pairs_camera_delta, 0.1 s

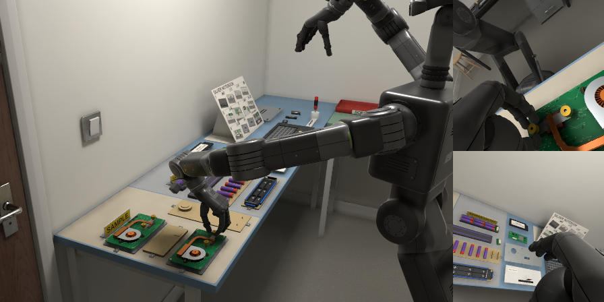R 280 -325 1307, -2 93 37, -70 -28 65, 96, tips 15 -12 123, 21 106 124, 4 106 125, -13 107 122, -28 104 102. L -39 242 1244, -3 93 38, -94 -15 30, 13, tips 15 -32 125, 24 -60 125, 6 -60 126, -10 -43 56, -22 -41 51. Base. Camera 725, 3 -93 -37

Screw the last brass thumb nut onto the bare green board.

R: position x=+0 y=+0 z=+0 rotation rx=+0.1 ry=+0.0 rz=+0.0 | L: position x=+1 y=+1 z=-1 rotation rx=+1.0 ry=-29.5 rz=-12.3 grip=+6 thumb thumb_x=+0 thumb_y=+2 thumb_z=+0 index index_x=+0 index_y=-4 index_z=+0 middle middle_x=+0 middle_y=-4 middle_z=-1 ring ring_x=+0 ring_y=+1 ring_z=+5 little little_x=+1 little_y=+2 little_z=+5 | base forward=+0 left=+0 turn_left=+0.0
